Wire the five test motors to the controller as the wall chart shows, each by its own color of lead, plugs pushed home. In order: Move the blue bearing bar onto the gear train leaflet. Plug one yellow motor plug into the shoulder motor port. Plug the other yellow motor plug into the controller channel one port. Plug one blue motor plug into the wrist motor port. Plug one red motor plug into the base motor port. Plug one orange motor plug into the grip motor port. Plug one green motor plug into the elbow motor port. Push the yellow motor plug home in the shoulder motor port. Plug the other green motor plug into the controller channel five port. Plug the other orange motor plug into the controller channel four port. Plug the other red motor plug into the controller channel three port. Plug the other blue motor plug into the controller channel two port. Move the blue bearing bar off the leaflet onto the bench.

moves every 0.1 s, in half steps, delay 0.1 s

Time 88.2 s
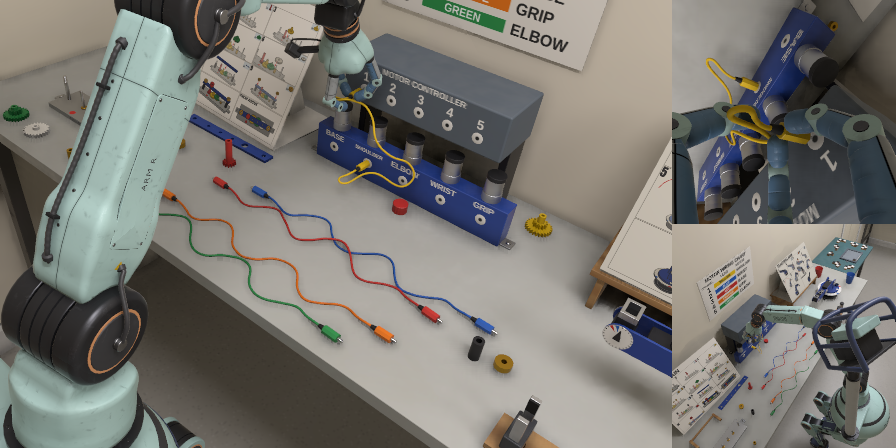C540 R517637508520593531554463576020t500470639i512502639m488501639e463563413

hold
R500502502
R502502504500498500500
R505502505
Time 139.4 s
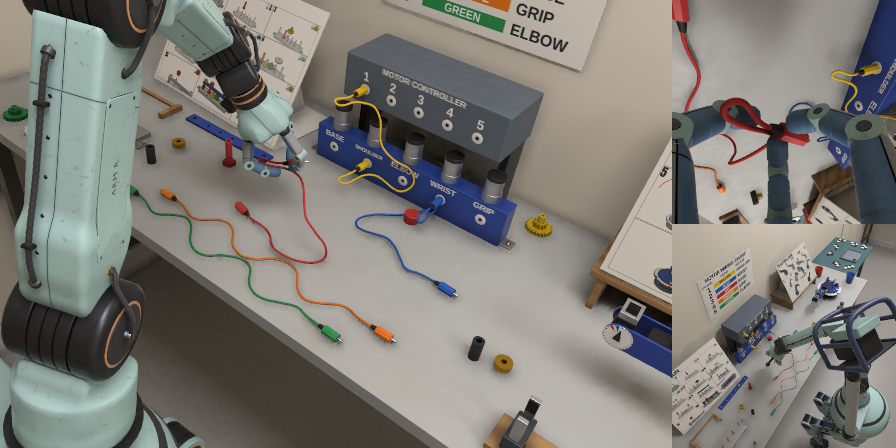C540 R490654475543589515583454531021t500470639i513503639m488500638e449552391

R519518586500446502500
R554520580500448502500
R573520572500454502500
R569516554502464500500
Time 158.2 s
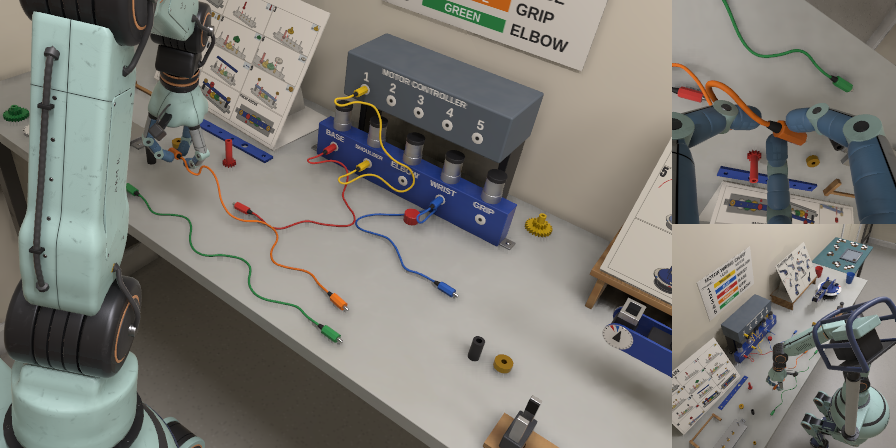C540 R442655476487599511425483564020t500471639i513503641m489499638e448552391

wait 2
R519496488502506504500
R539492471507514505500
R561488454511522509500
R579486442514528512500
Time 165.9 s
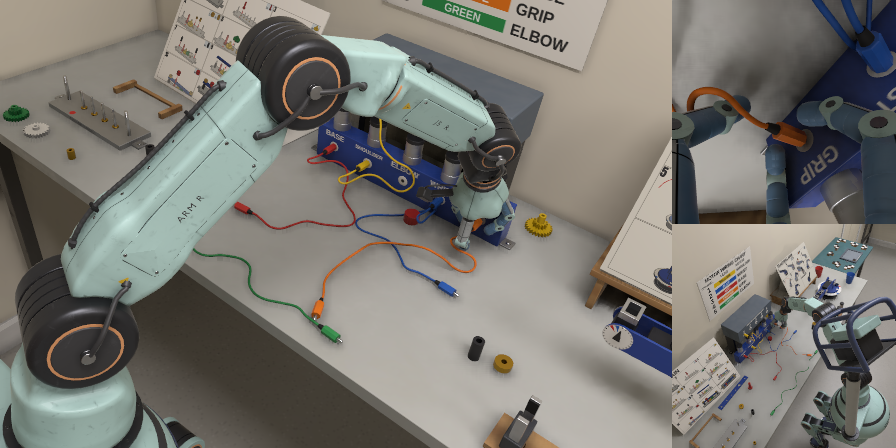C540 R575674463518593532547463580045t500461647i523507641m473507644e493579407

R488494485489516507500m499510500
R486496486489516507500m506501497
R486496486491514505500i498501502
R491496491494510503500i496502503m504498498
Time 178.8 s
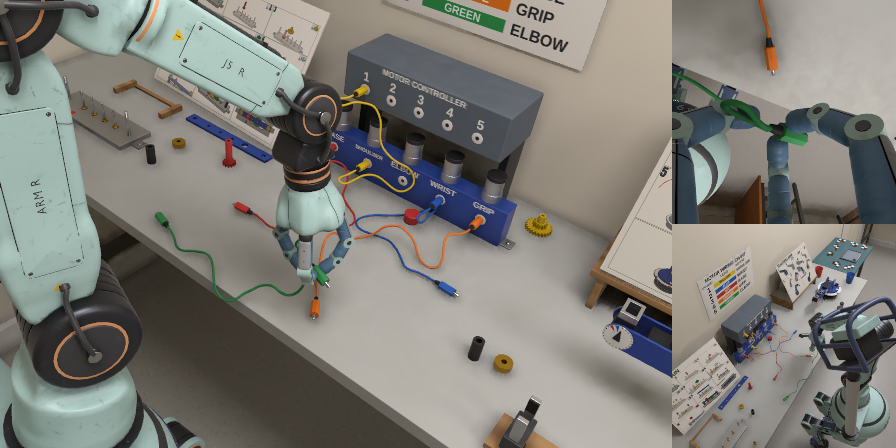C540 R505655408513599490576484437021t500470639i513503640m488501638e432549375

R508478531493480491500
R514468547490468485500
R517458558489458479500
R520456566489454477500
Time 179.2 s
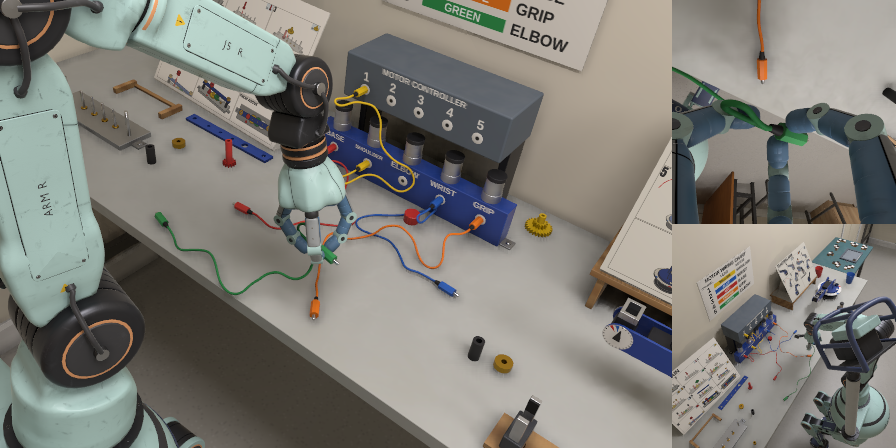C540 R507649416523596487584473453021t500470639i513503640m488501638e433549373

R523460570491452477500
R527476573496448480500
R533496574498446486500
R542516575499444492500
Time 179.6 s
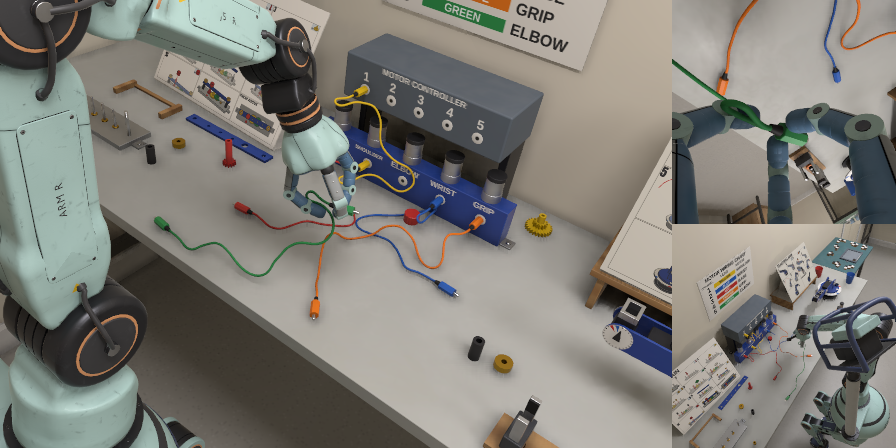C540 R513642432542591494590458488021t500470639i513503640m488501638e437549372

R546530577500444496500
R548536579502444500500
R548536579502444500500
R550536576502444500500
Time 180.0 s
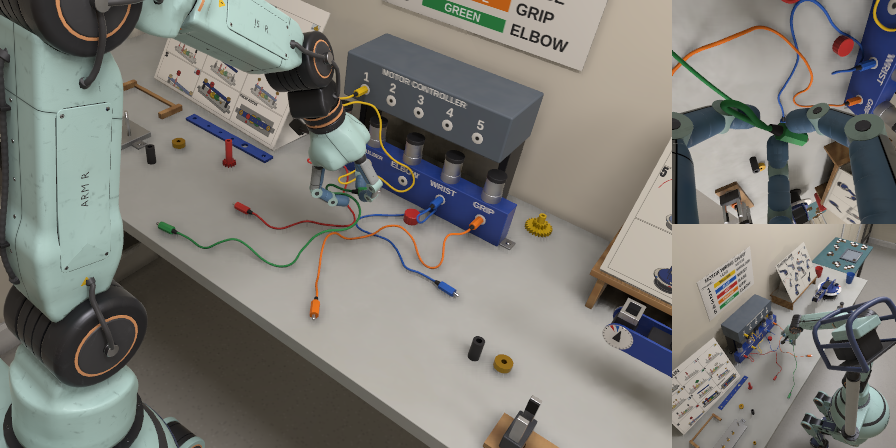C540 R523649450542590512586456527021t500470639i513503639m488501638e445550382

R550536576502444500500
R550536576502444500500
R547534573502446500500
R539528558504458500500
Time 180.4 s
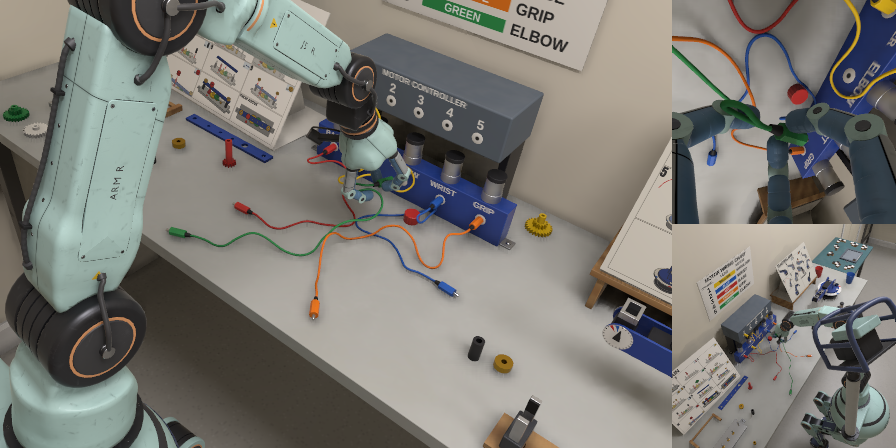C540 R533657467533590528568456559021t500470639i513503639m488501638e457554395

R529520539504470498500
R515510520502484498500
hold
hold
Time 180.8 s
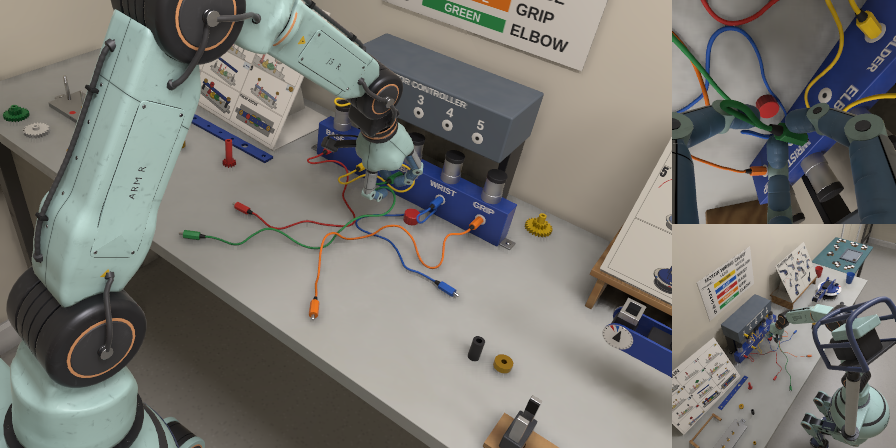C540 R537660475528589535555455570021t500470639i513503639m488501638e465559401

R502500498502500500500
hold
R500500500
R500500502
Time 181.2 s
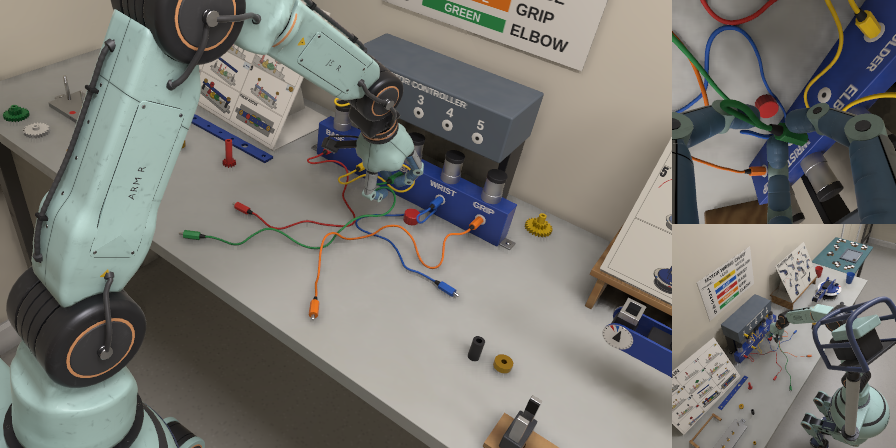C540 R538660475528589536555454570021t500470639i513503639m488501638e465559401

R499512510498496500500
R500526520498492502500
R504538532498488502500
R505546538500484502500
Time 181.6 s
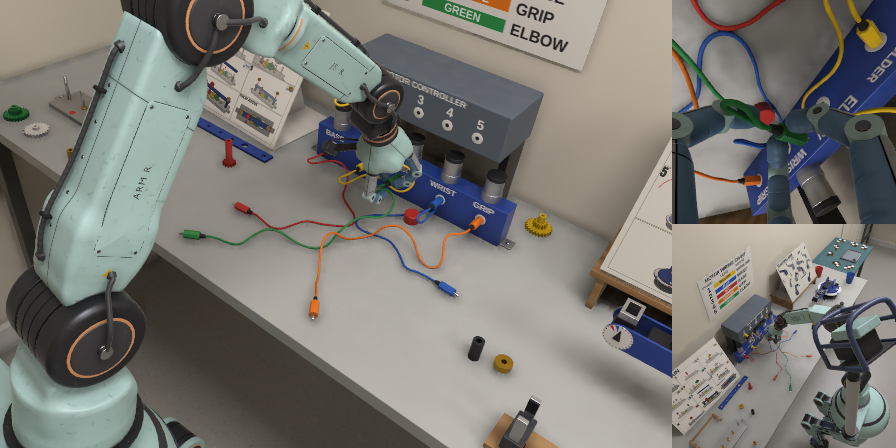C540 R538664478526590536552455573021t500470639i513503639m488501638e467560403

R506540535500484502500
R509532527500488500500
R511524521500492500500
R510520515500494500500
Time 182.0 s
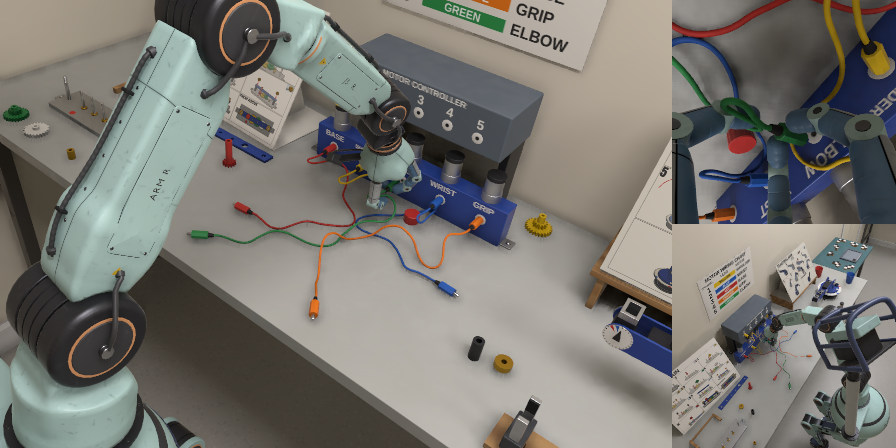C540 R539673485521590538545456578021t500470639i513503639m488501638e473566410

R507512507
hold
R500498500
hold
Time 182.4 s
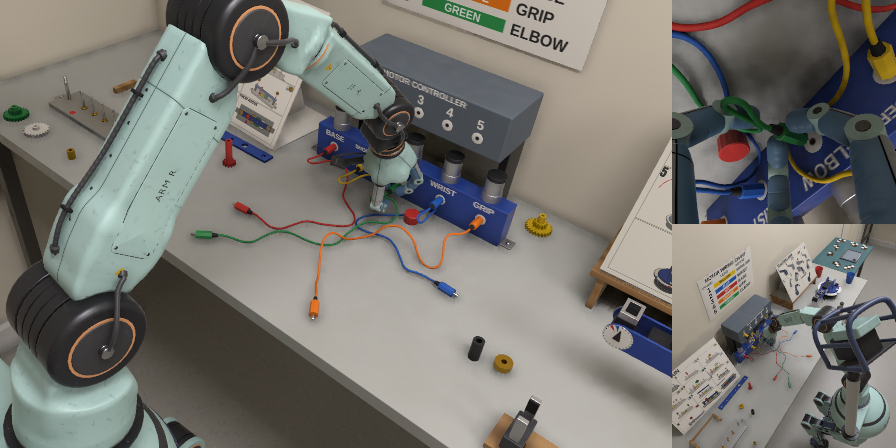C540 R540675487520590538543456579021t500470639i513503639m488501638e475569412

R500500502
R502500504
R505500507500498502500
R507500509
R507500509
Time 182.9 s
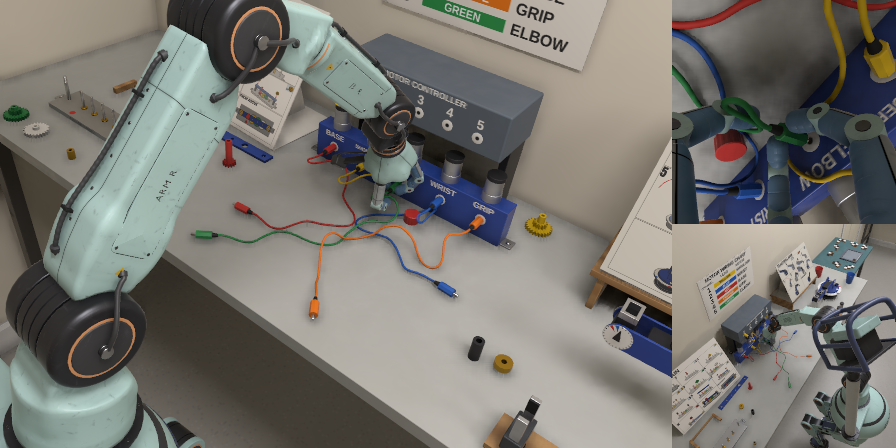C540 R541674488520590539543456579021t500470639i513503639m488501638e476569412

R507500509
R509500511
R512500513
R512502515
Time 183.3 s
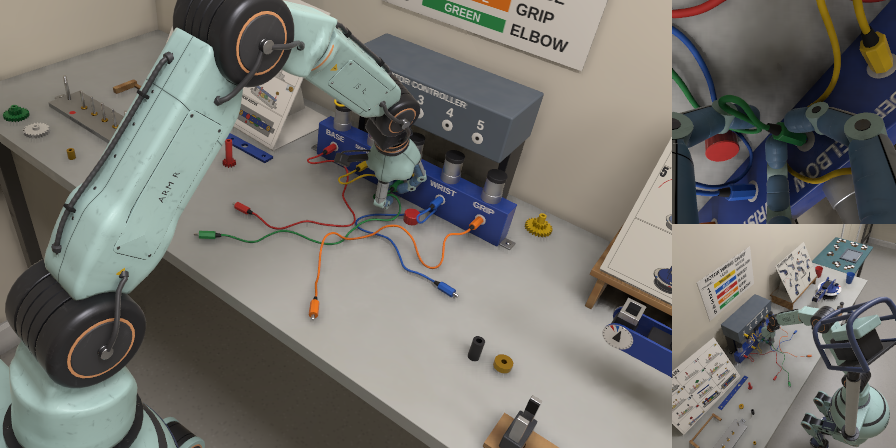C540 R542675489519590539543457579021t500470639i514501639m489499636e477571414

R512502515
R510502513
R502500502
R498500496
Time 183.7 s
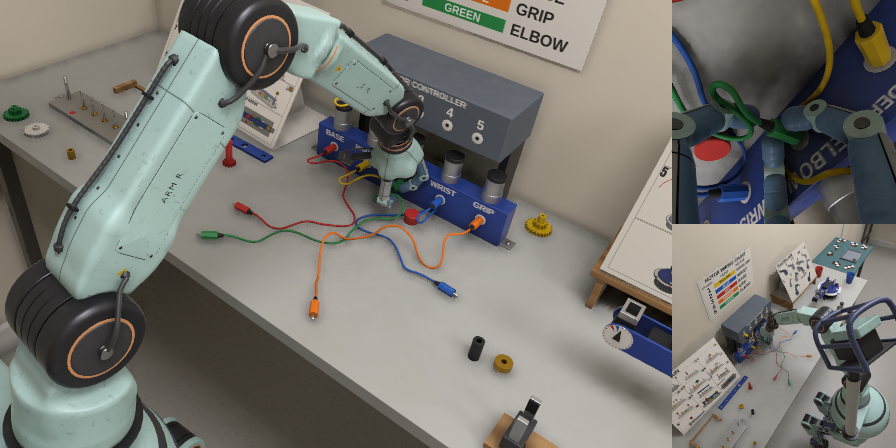C540 R543675491519590539543457579021t500470639i514498638m490496635e478572415

R498500496
hold
hold
hold
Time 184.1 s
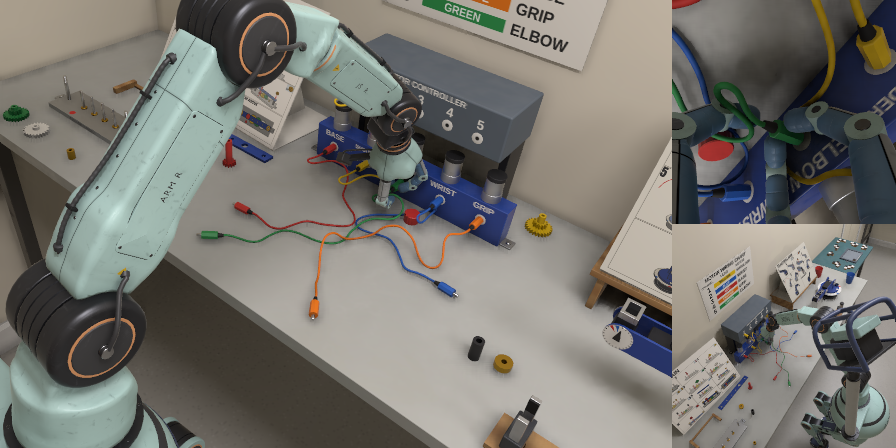C540 R543675490519590539543457579020t500470639i514501639m489498636e477571414

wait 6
Ri507504498m492505500
Ri505507499m491510504
Ri505509499m490512506
Ri508509502m488511506
Ri502503504m495508505
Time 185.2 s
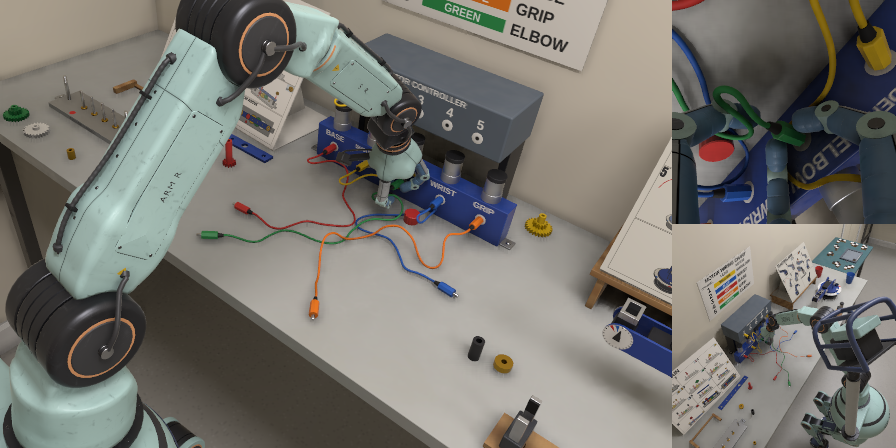C540 R542675490519590539543457579027t500470639i518507637m485502637e477571414

Ri495498502m499506504
Ri493497502m502505504
R504500501498500500500i494498502
Ri498500503m500506504
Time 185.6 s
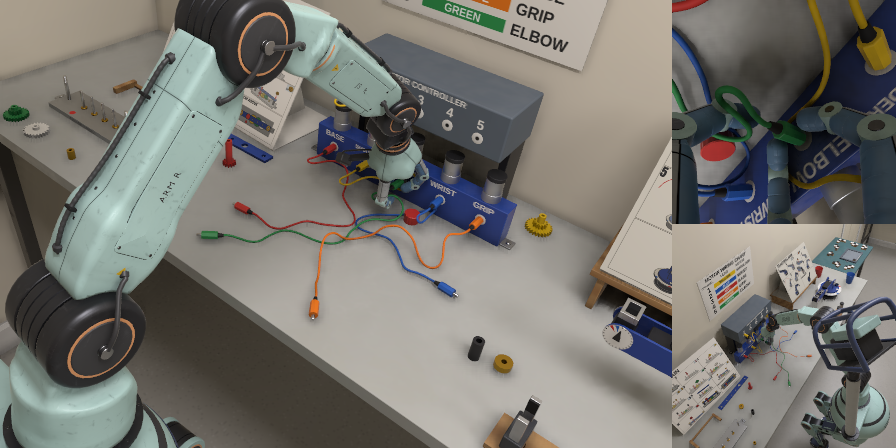C540 R542675490520590539543456579027t500471639i518509641m484503640e477571414

Rt500497503i497500502m498507504
R500502504t500493506i496499502m498507504
Rt500491506i495499502m497508504
Ri497499502
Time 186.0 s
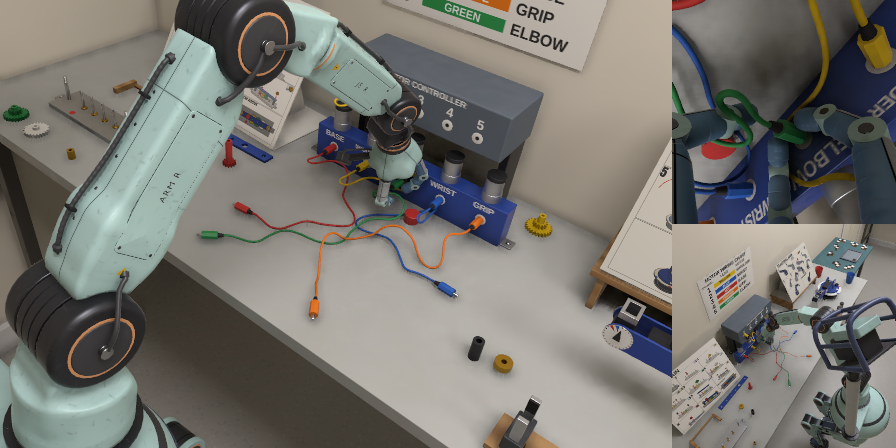C540 R543674490520590538544457579029t500467643i516509644m484503643e477571414

R498500500496504502500i501501503m498507503
R493496495491510505500i505503503
R487494492487512510500i508504502
R482492488485516510500i504502499
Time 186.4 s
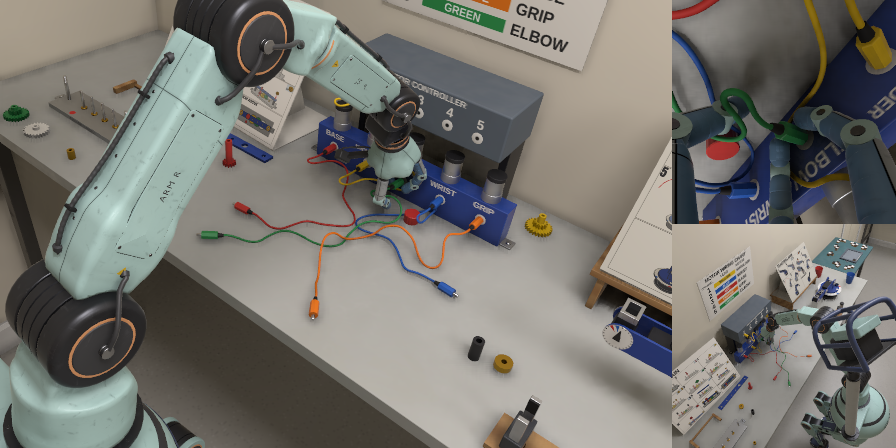C540 R542674489520592535548460578035t500461646i516510648m483507645e477571414

R484492486485518510500i501500498
R486492488485514508500i498499498
R491496493491508505500i499499499
R496500499496504502500
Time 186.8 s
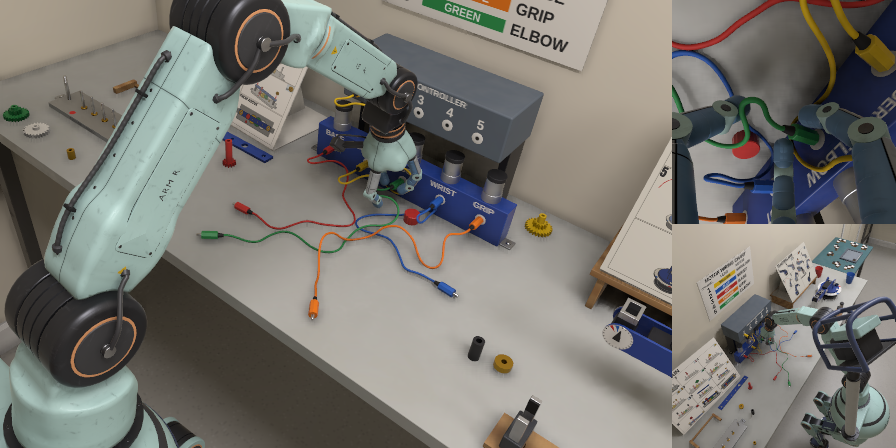C540 R538672486516596523559472576039t500461646i519511647m482510646e475571415

R500500500
hold
Rm502499500
Ri493496501m507496501
Rm507496501
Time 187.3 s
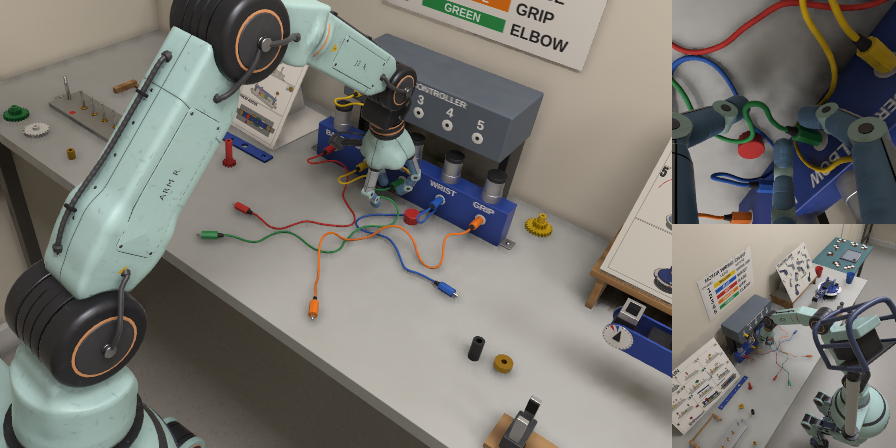C540 R538672486516597521560474575038t500461646i519511646m482510646e475571415

Ri493496500m508496500
Ri492496499m507497499
Rm506497499
Ri492495498m508496498
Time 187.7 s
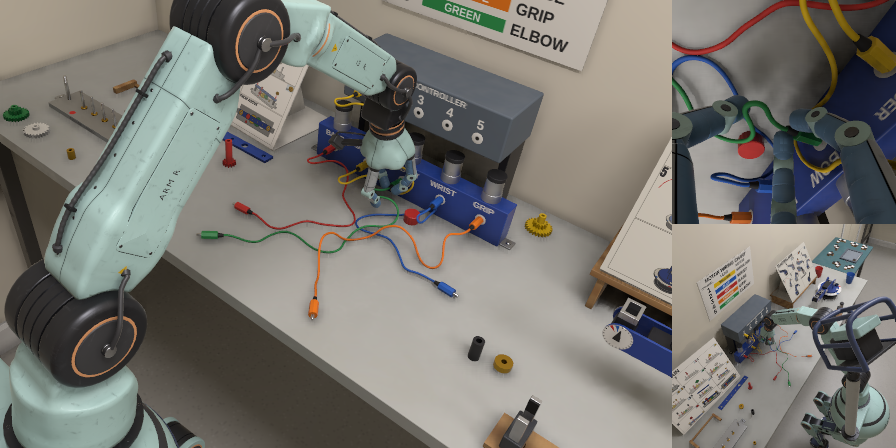C540 R538672486516597521560474575027t500461646i511507647m490505647e475571415

Ri490494497m511496497
Ri488494496m513496495
Ri486493493m514496493
Ri485494491m512498493
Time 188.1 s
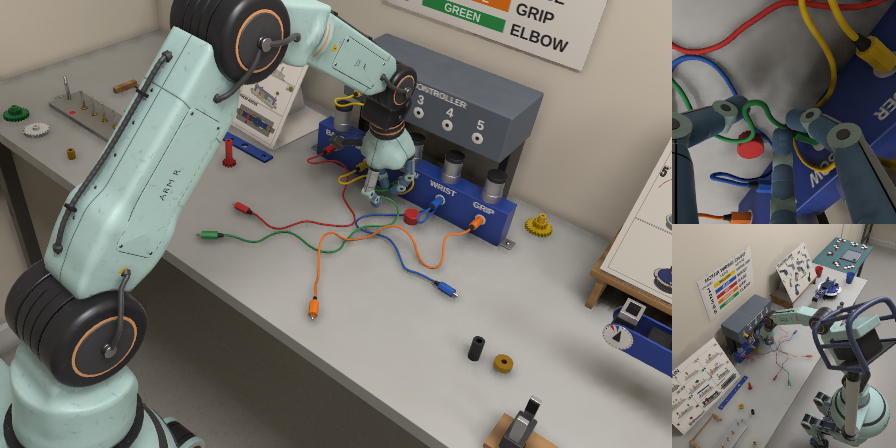C540 R538672486516597521560474575024t500461646i510504649m491503649e475571415

Ri486497492m511501494
hold
hold
R502500502
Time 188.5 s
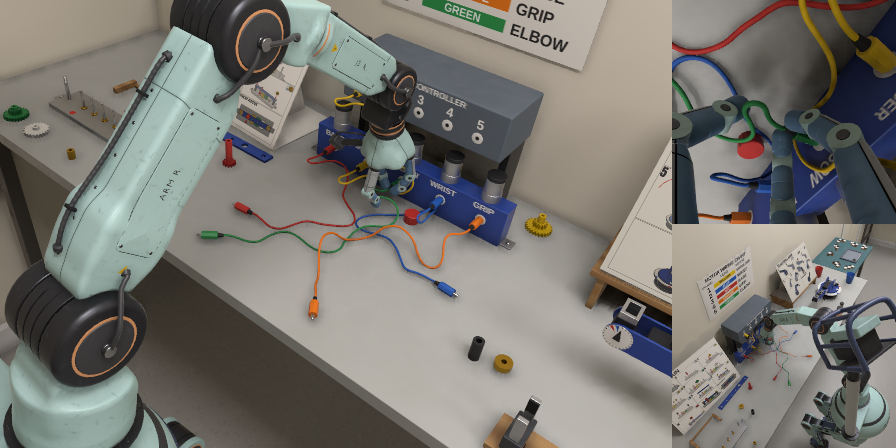C540 R538672486516597521560474575024t500461646i509504648m491504648e475571415

R508502503
R513504506
R516504512
R516502518
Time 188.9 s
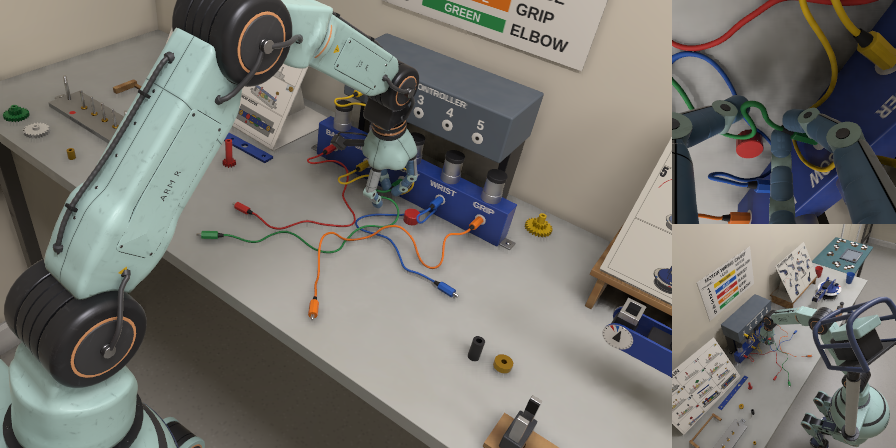C540 R539673486515597520560474575023t500460646i509501647m491502647e476572416

R519500524
R517500522
Ri498514502m505513501
R500498502i500516503m503514502
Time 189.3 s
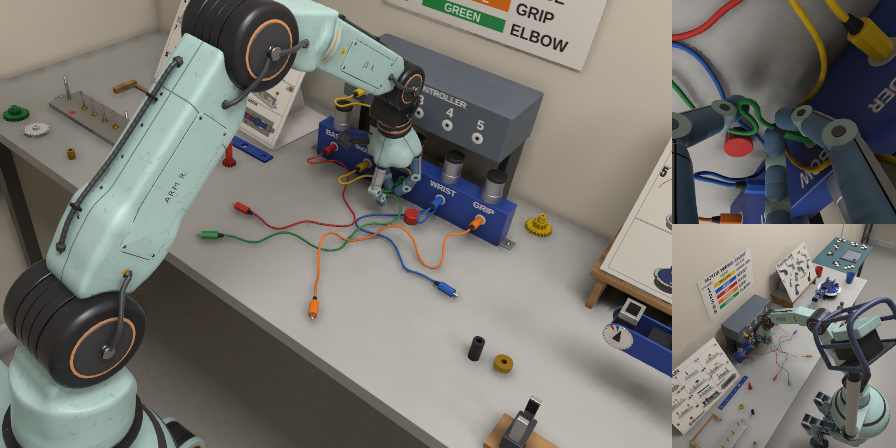C540 R541673488515597520561475576025t500460646i509495645m490496645e478574418

R491498489i502517504m501515503
R488498487i501517503m501515503
Ri498515502m503514502
Ri493510500m507510500
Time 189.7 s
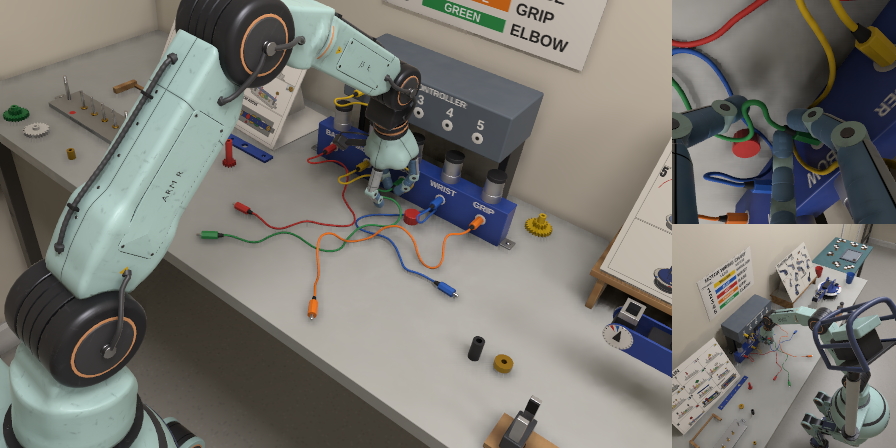C540 R539673486516597520560474575027t500460646i511507648m490506648e477572416

R502498504
Rt500497500i499497499m500498499
Rt500478500i508504500m492503500
Rt500483501i507504499
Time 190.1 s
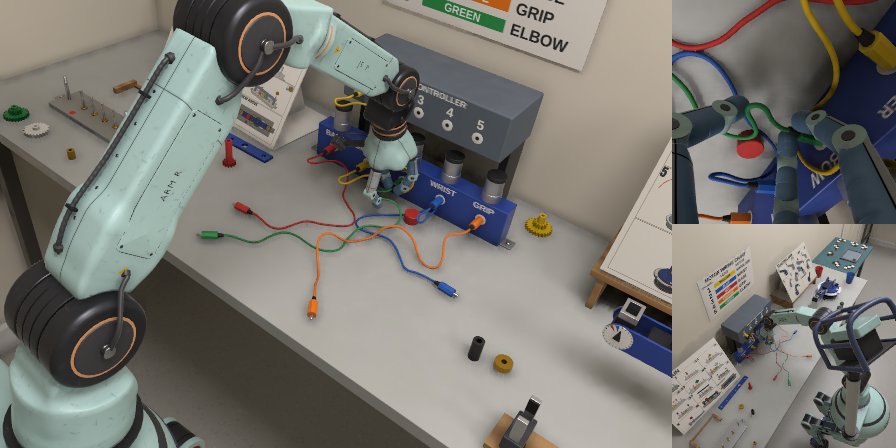C540 R539673486515597520560474575029t500460646i511509649m490509649e476572416

Rt500477498i506507499m494507499
Rt500475495i507507500m494508499
Rt500475493i505503499m494504499
Rt500481494i504499500m495500500
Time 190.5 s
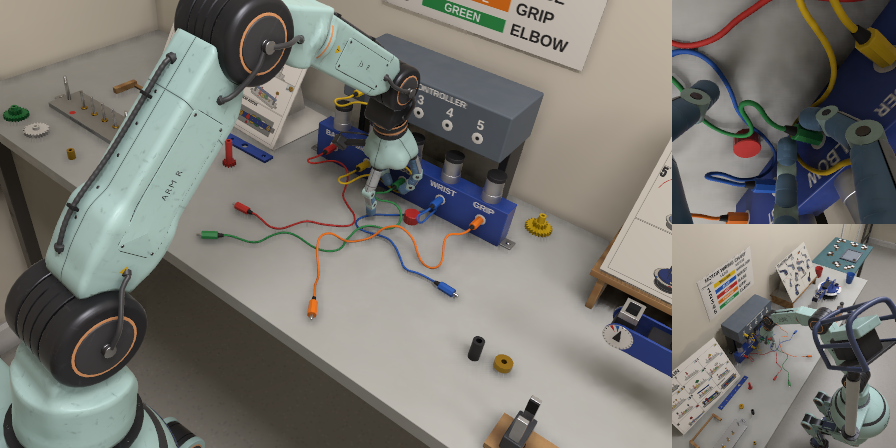C540 R539673486516597521560474575061t500430645i518515648m483514648e476572416

Rt500487495i502498499m497498499
Rt500491497
Rt500493498i501499499m499499499
Rt500494498
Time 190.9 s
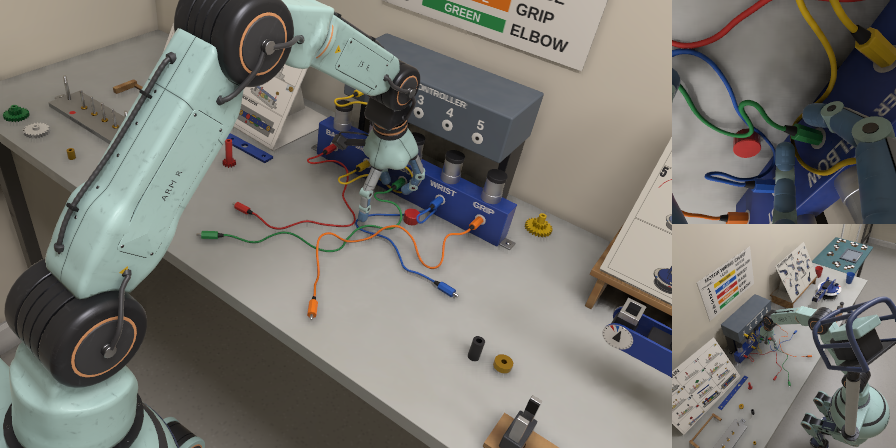C540 R539673486516597521560474575079t500409638i522514647m478514647e476572416

Rt500493498
Rt500493497
Rt500493496
R495492493t500492495
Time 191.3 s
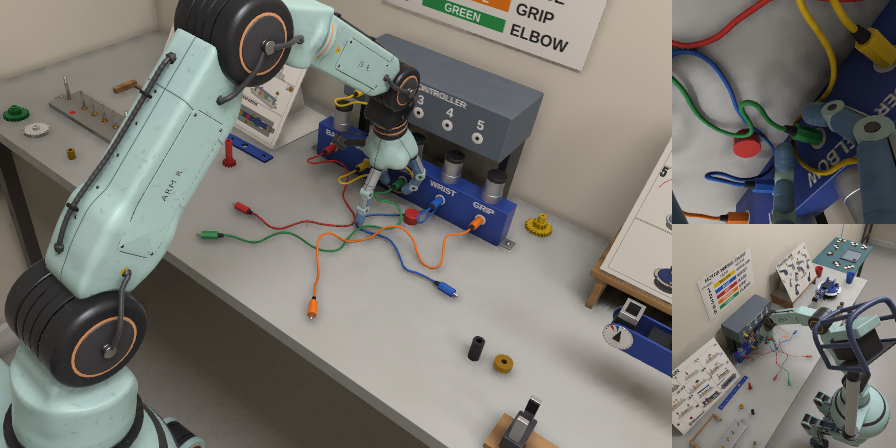C540 R539673486516597521560474575086t500400635i523513647m478513647e476572416

R488476483
R473464473t500494496
R457458465504498498500t500494496
R444466471505498495500t500494496
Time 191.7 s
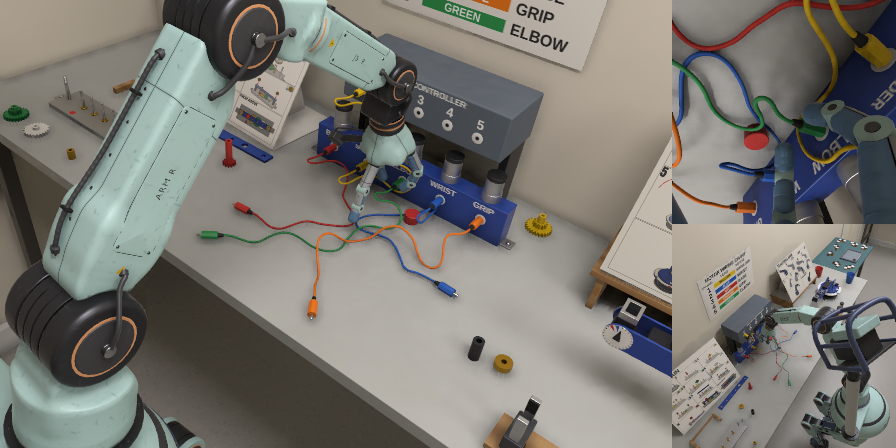C540 R536668483516596521560474575091t500391630i523513647m477513647e473568412

R433478482505498495500t500494494
R432494506503498496500t500497496
R440508534504500498500t500498497
R451514546t500498498
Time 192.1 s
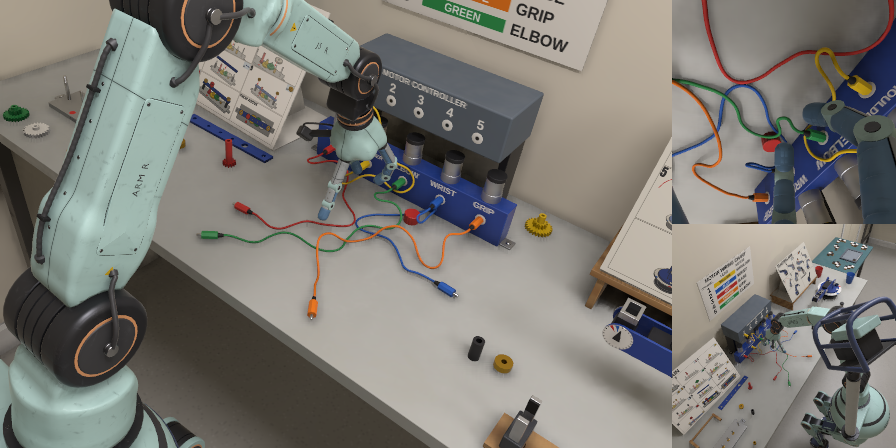C540 R523663480520595525558468575096t500384624i523513647m477513647e463560404

R463516543
R477510527
hold
Rt500501501
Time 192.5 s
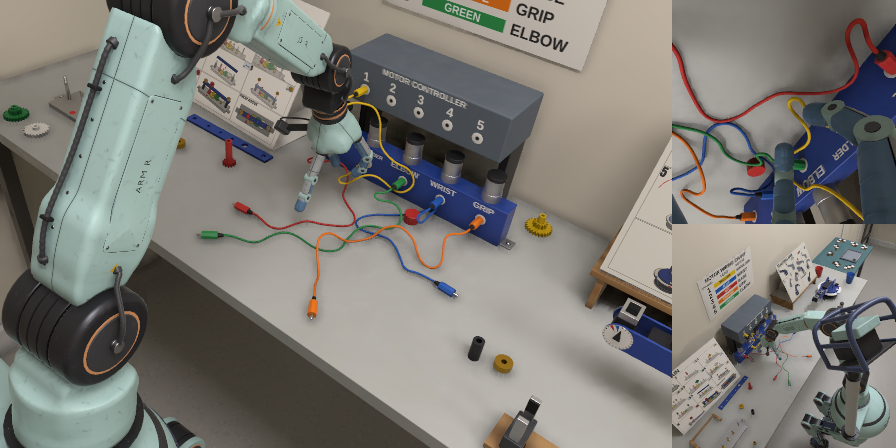C540 R514666488520595526558467575097t500382622i523513647m477513647e462561408

hold
Ri499499500m501499500
Rt500499499i492495500m508495500
hold
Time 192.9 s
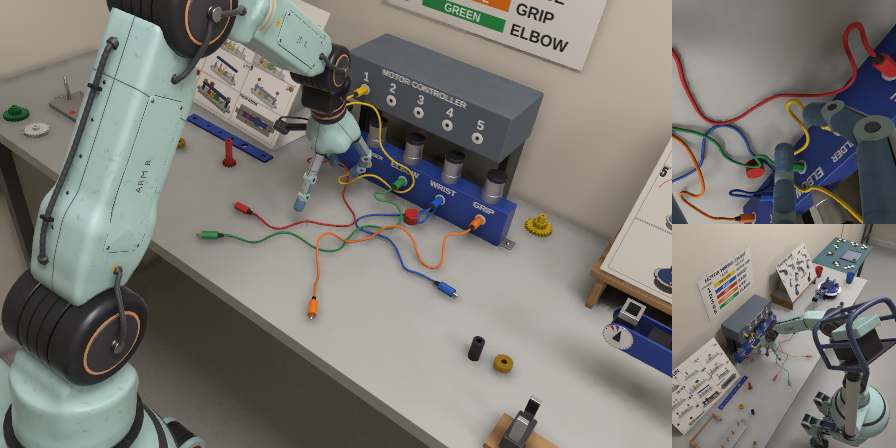C540 R514666488520595526558467574097t500383623i522513647m478513646e462561408

Ri494497500
Rt500501501
hold
hold
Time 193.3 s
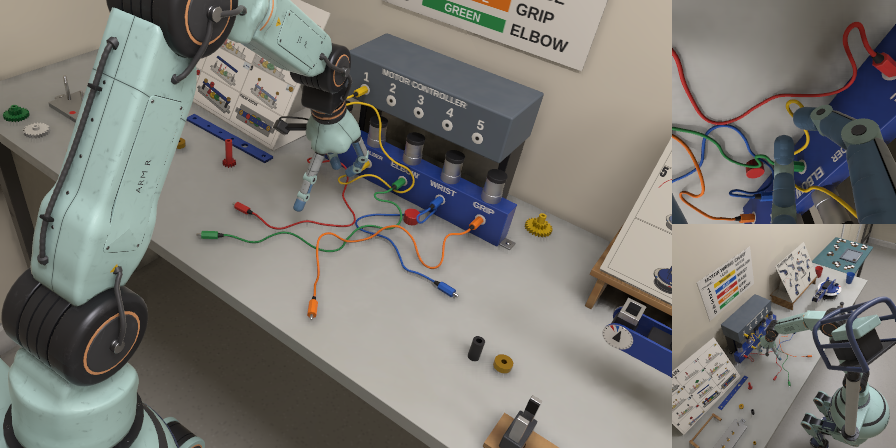C540 R514666488520595526558467574085t500383622i515509647m485509647e462561408

Rt500499500
hold
hold
R512500517t500501501
R524502533t500503502
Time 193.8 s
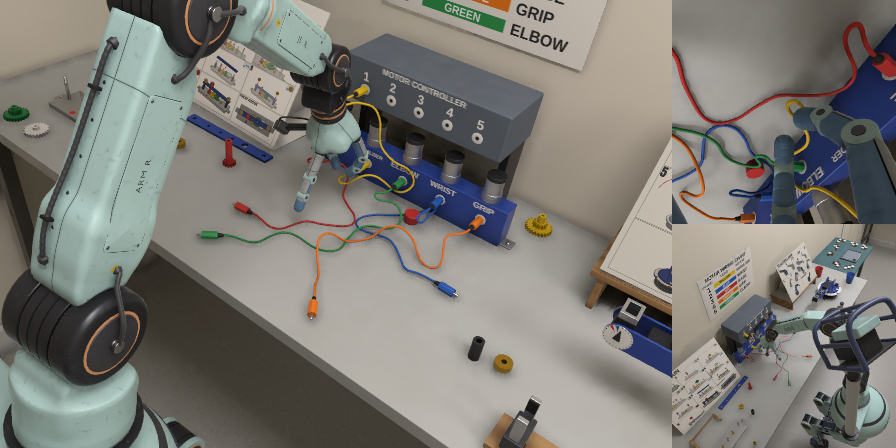C540 R514666488520595526558467574085t500383622i515509647m485508646e462561408

R529508543502502498500
R529514541t500498498
R522518530t500495496
R512522515t500495496
